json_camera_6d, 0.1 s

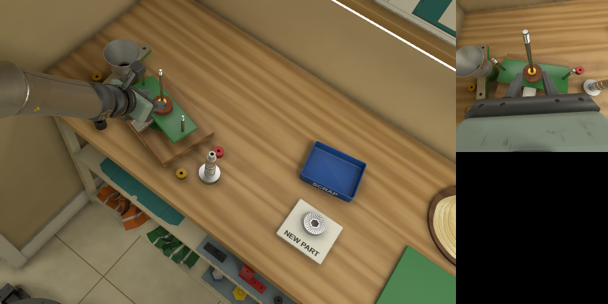R -186 -129 1095, 36 -13 93, 79 57 -23, 41. Base. Camera 1052, 10 -48 -87
{"arm": {"position": [-0.186, -0.129, 1.095], "rotation": [0.497, -0.813, -0.304, 0.791, 0.568, -0.228], "gripper": 0.041}, "base": [0.000, 0.000, 0.000]}

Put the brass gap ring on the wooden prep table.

{"arm": {"position": [-0.175, -0.131, 1.126], "rotation": [0.496, -0.813, -0.306, 0.791, 0.568, -0.228], "gripper": 0.041}, "base": [0.000, 0.000, 0.000]}
